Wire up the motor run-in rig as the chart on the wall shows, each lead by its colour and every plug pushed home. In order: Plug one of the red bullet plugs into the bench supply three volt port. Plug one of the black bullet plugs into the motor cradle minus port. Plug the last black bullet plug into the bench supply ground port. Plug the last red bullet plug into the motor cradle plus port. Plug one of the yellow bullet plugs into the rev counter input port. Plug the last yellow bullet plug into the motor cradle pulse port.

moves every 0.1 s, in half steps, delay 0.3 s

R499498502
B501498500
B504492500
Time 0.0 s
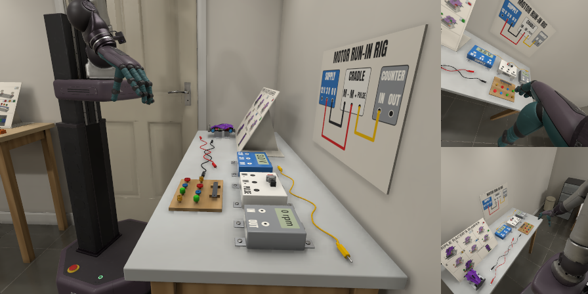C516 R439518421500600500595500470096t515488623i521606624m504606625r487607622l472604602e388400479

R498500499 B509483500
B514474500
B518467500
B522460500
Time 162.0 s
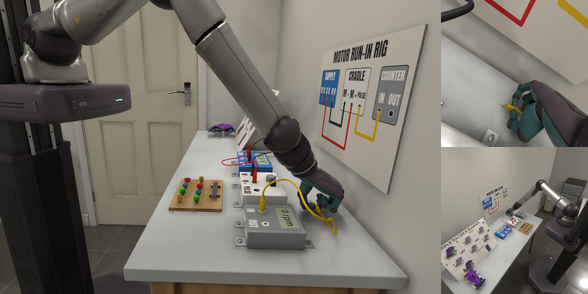C516 R561580383500599512600500500000t518535606i525554608m507544568r490542560l479540554e476461370

R498446499e498454533
R497460501t502515492i503487492m500500499r500500498l500501499e498468525
R499474497
Rt502516491i503486491m500501499
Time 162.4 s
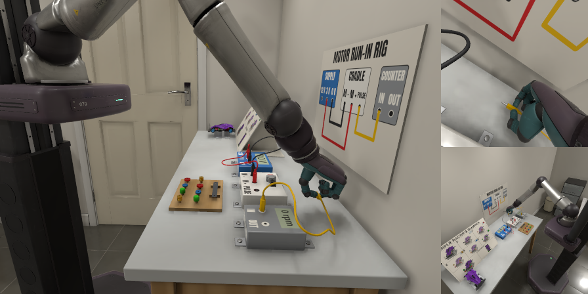C516 R561571383500599512600500499000t518535606i519555608m507544567r490542560l479540554e475453374

Ri503485490m500501499r499501499l500500499
hold
Rt502516490i503484488m500500499
hold
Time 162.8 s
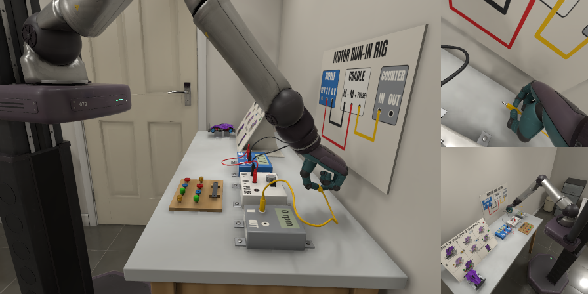C516 R561568382500599512600500499000t518536606i519555609m507545565r490542558l479541553e475450375

Rt502518489i503483487m500500499r500500499l500500499
hold
Rt503519488i504482486m500500499r500501499
R496498501
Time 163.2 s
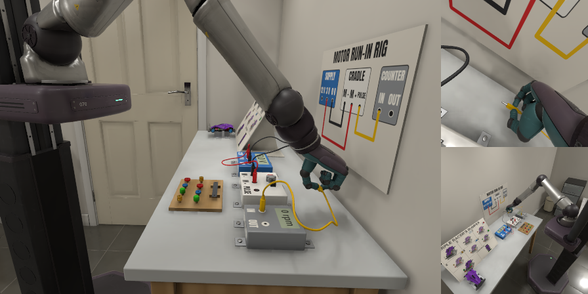C516 R561568383500599512600500499000t518536606i519555609m507545564r490542557l478541552e475450375

hold
hold
hold
R492488504485496499500
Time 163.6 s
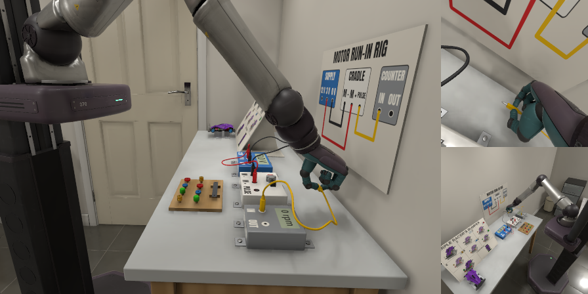C516 R561568383500599512600500499000t518536606i519555608m507545563r490543556l478541551e475450375

R485478508468492500500
R473464516446486499500
R467456518429480498500
R460452520418474492500
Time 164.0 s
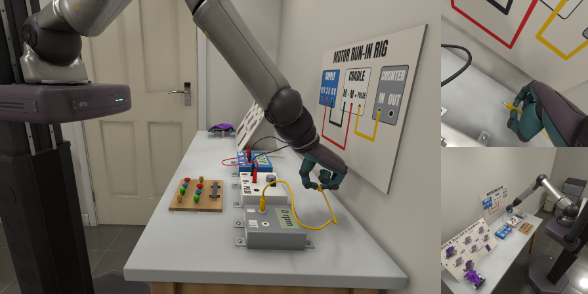C516 R560567383500600505600500501000t518536606i519555608m507545563r490543556l478541551e475447378

R458452520413470488500
R453456516412464486500
R451460515415458482500
R448464512420452480500
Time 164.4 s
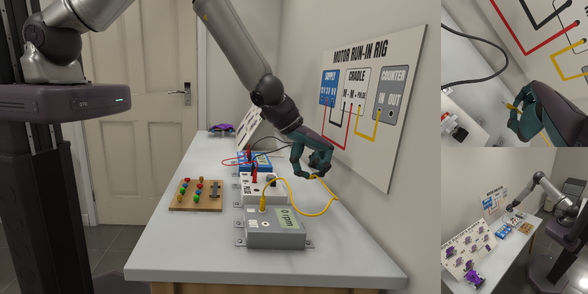C516 R554560385506593463599499515000t518536606i519555608m507545563r490543556l478541551e475437401

R446468511425446477500
R446472511430438477500
R444474511437432475500
R442478510445426475500e516526495
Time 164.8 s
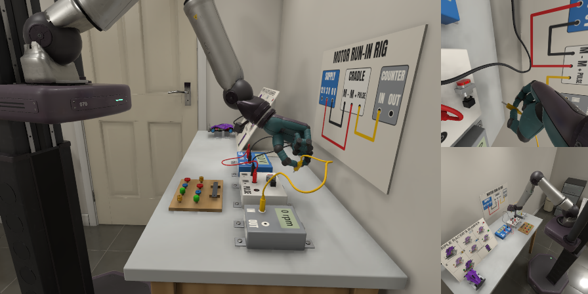C516 R547552386530565430591502540000t518536606i519555608m507545563r490543556l478541551e473435416

R441480506454420474500
R440482503465416478500
R439484501475412481500
R439488499486408485500
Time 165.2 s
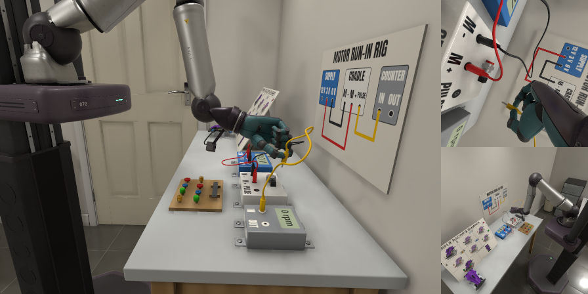C516 R539547387566533433569509572000t518536606i519555608m507545563r490543556l478541551e475438417

R440492497496406488500
R442500496506406494500
R447510495515412499500e524562422
R466526495516432503500e518558422
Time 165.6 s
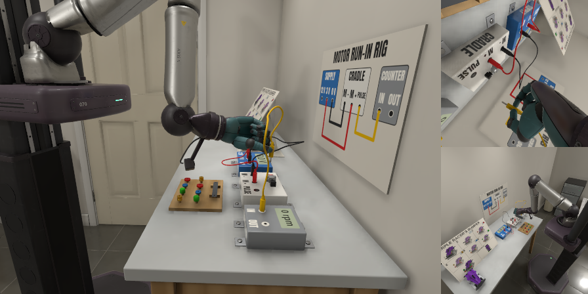C516 R531544389594519472525514596000t518536606i519555608m507545563r490543556l478541551e479444408

R486538497512456502500e514554437
R500534500506476502500e509540461
R502520501e506524483
hold
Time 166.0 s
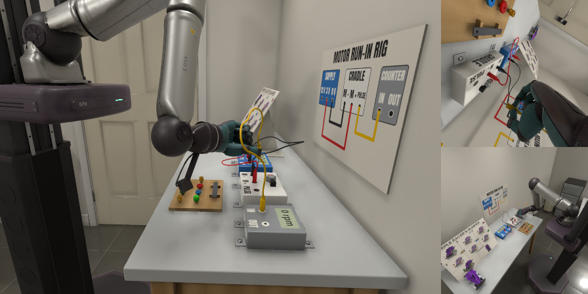C516 R525547391597519514484507599000t518536607i519555608m507545563r490543556l478541551e482454396

hold
Rt501519487i504482487m500500499r500500499l500501499
hold
hold
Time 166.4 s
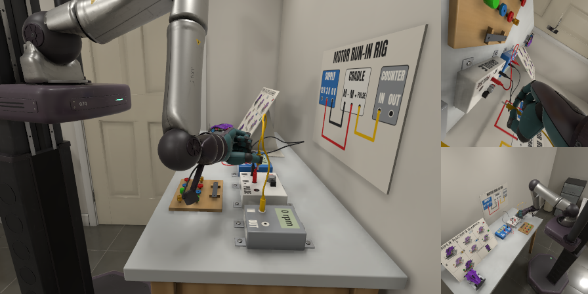C516 R526550391596519519479506598000t518536607i519555608m507545563r490543556l478541551e483456394

hold
hold
hold
hold
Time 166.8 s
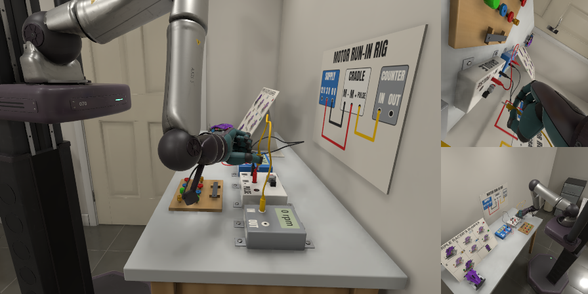C516 R526550391596520519479506598000t518536607i519555608m507545563r490543556l478542550e483457394

hold
R498510499
R499522502
R499536502
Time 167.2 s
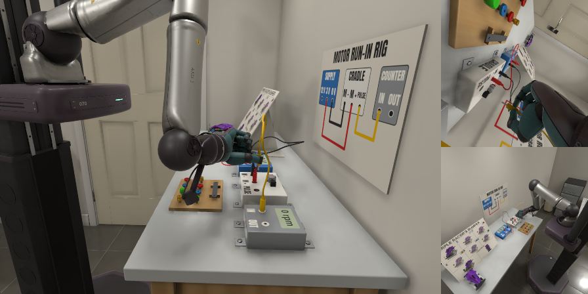C516 R526550391596520519479506598000t518536607i519555608m507545563r490543556l478542550e483457394

R499544502
R499544502
R499540502
R497532501
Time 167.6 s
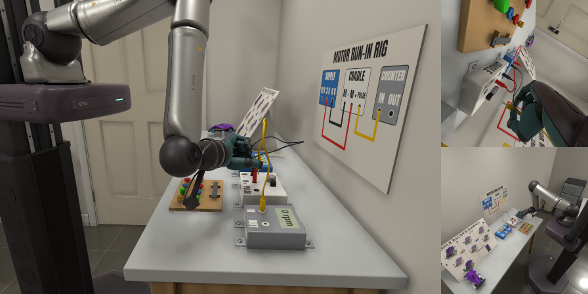C516 R526555391596519519479506598000t518536607i519555608m507545563r490543556l478542550e484461393

R498522499
R498512499
R498504499
R498502499
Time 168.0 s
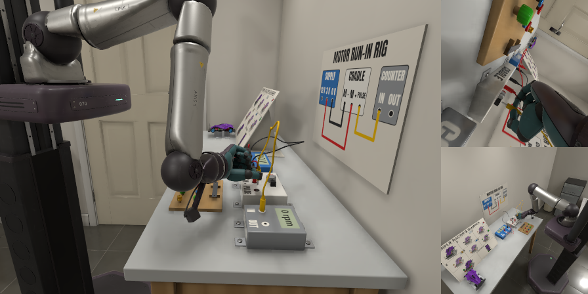C516 R526561392596519519479506598000t518536607i519555608m507545563r490543556l478542550e485466392

hold
hold
hold
hold
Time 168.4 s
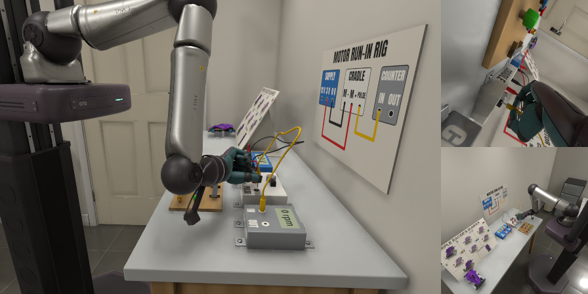C516 R526562392596519519479506598000t518536607i519555608m507545563r490543556l478542550e485467392

R498502499
R496506499499500502500
R496510499
R496512499
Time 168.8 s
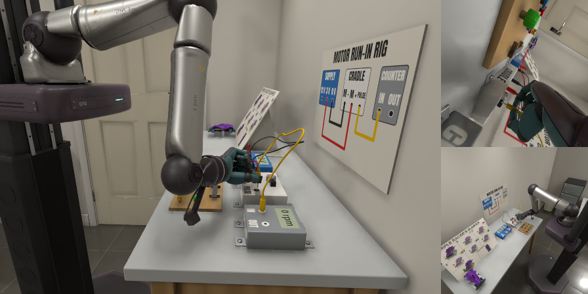C516 R526562392596520519479506598000t518536607i519555608m507545563r490543556l478542550e485467392

R496512499
R495510496
hold
R497504495
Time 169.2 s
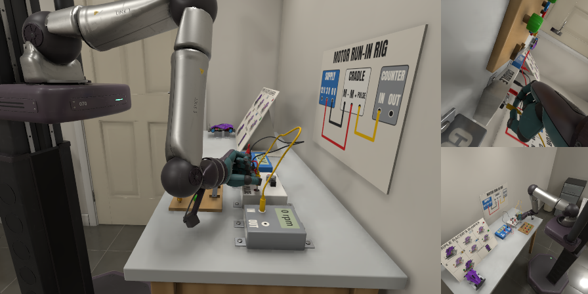C516 R526564392596520519479506598000t518536607i519555608m507545563r490543556l478542550e485469392

hold
hold
hold
hold
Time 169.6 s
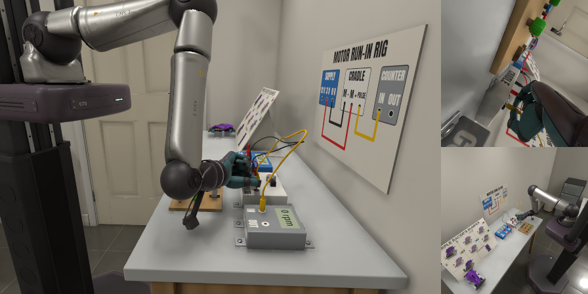C516 R526565391596520519479506598000t518536607i519555608m507545563r490543556l478542550e485470391

R497504495
R497508495
R496512494
R497514495
R497516495
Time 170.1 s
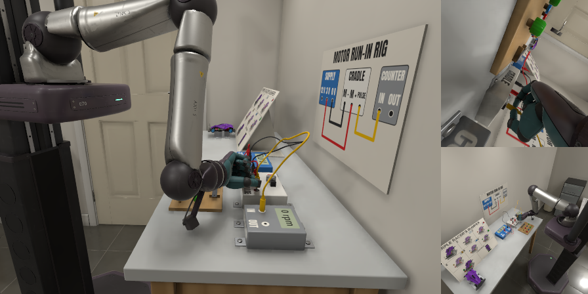C516 R526565391596520519479505598000t518536607i519555608m507545563r490543556l478542550e485470391

R497518495
R497518495
R497518495
hold
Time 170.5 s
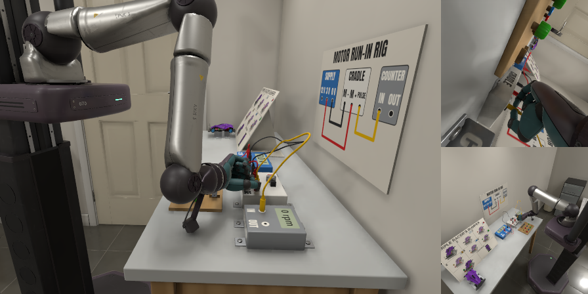C516 R526566391596520519479505598000t516536607i519555608m507545563r490543556l478542550e485472391

hold
hold
hold
hold
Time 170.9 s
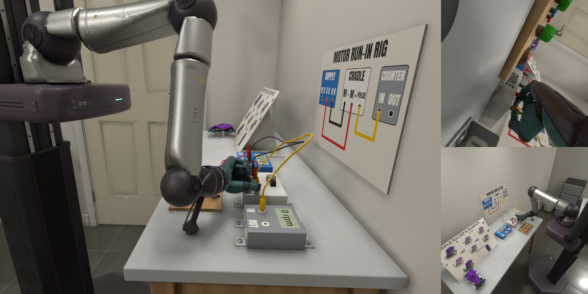C516 R526567391596520519479505598000t516536607i519556608m507545563r490543556l478542550e486473390

hold
R497502495
R499496497
R499494497
R499492497
hold
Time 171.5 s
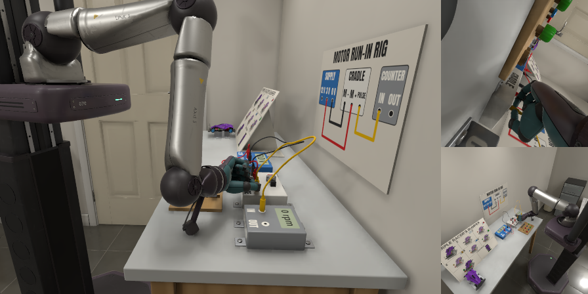C516 R526567391596520519479505598000t516536607i519556608m507545563r490543556l478542550e486472391

hold
hold
R499496497t502510494i502490495
R498500499t499500500i500499500
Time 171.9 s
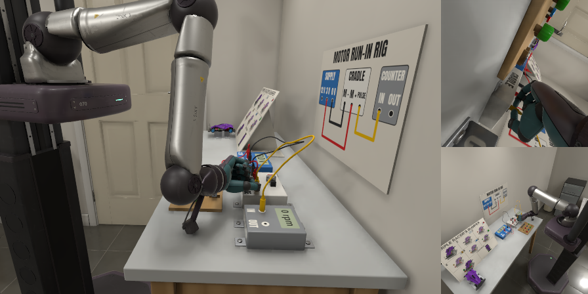C516 R526567391596521519479505598000t517536607i519555608m507545563r490543556l478542550e486472391

Rt499498500i499502500
Rt499495501i499504499
Rt500490501i498511499m500499503r500499502l500499501
R496498501t501493500m500499506r500497503l501497503
